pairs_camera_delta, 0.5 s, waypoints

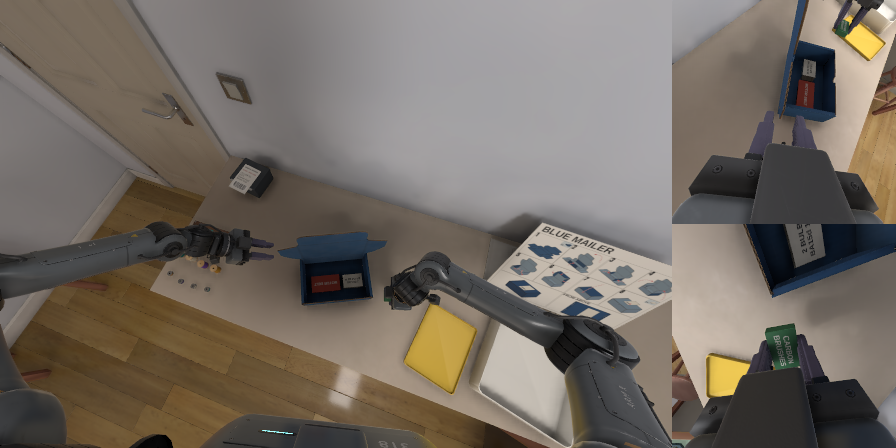R 191 238 820, 0 36 93, 6 -93 36, 37. L -213 87 785, 73 21 65, 10 91 -40, 29. Base. Head 5 69. Camera 1840, 0 -36 -93

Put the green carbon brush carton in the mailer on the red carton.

R: position x=-185 y=-41 z=+18 rotation rx=-0.3 ry=-2.6 rz=-6.9 grip=-3 | L: position x=+0 y=+0 z=+0 | head pan=+0.2 tilt=+0.0
